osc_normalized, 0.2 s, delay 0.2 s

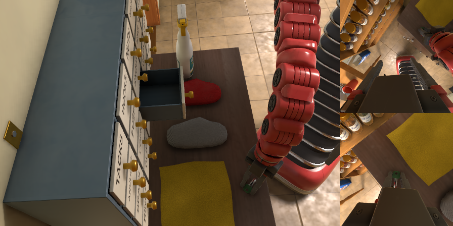R 743 12 14, 34 1 -94, 3 -100 0, 22. L 655 170 224, 0 0 -100, 0 -100 0, 80. Camera 1035 86 834, -33 -42 -84, -69 72 -9

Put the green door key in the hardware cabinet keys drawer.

[-0.004, 0.000, 0.142, 0.000, 0.000, 0.000, 1.00, -0.002, 0.001, 0.144, 0.000, 0.000, 0.000, -1.00]
